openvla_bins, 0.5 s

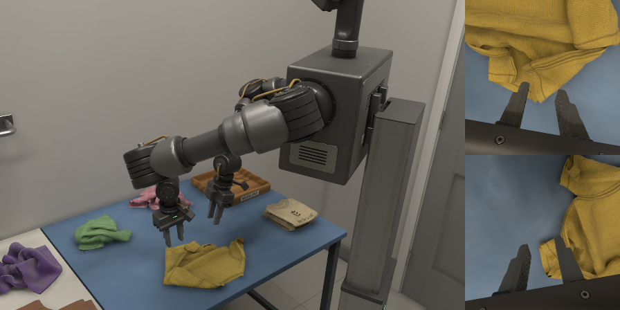R -66 218 1577, -24 91 33, 51 41 -76, 33. L -189 275 1482, 4 87 49, -79 33 -52, 36. Base. Camera 1755, 4 -91 -41

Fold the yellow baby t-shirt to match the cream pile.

130 128 132 140 69 105 76 141 140 145 119 121 133 83 128 128 128
